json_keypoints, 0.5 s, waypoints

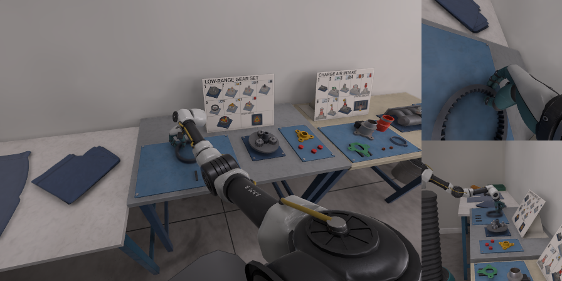R 668 -247 20, 0 0 -100, 85 53 0, 27, tips 15 26 125, 24 68 126, 7 68 125, -10 40 66, -21 39 60. Base. Head -33 43. Camera 68 -49 640, 60 -40 -69, -54 -84 0
{"arm": {"points": [668.1, -247.0, 139.9, 648.0, -259.0, 19.9, 688.0, -234.3, 20.0], "thumb": [15.1, 26.0, 124.5], "index": [23.6, 67.9, 125.6], "middle": [6.6, 68.1, 125.5], "ring": [-10.0, 40.3, 66.4], "little": [-21.3, 38.7, 59.8]}, "base": [0.0, 0.0, 0.000], "head": [-0.575, 0.752]}

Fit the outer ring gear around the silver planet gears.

{"arm": {"points": [668.5, -247.3, 134.3, 653.3, -256.4, 14.3, 683.7, -237.6, 14.3], "thumb": [15.3, 31.9, 124.5], "index": [23.6, 61.9, 125.6], "middle": [6.6, 63.1, 125.5], "ring": [-10.0, 40.2, 66.5], "little": [-21.3, 38.7, 59.4]}, "base": [0.0, 0.8, 0.001]}
